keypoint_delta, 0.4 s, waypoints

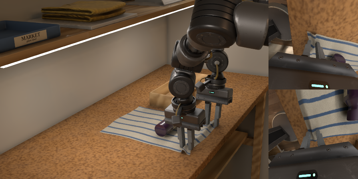R 242 546 1187, -8 99 -11, -83 0 55, 21. L 136 546 1033, 8 99 11, -83 0 56, 17. Base. Camera 560, -1 33 94, 100 4 0

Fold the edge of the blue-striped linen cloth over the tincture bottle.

R489503507488499509515499491 L489502507511500492490500506 B500500500
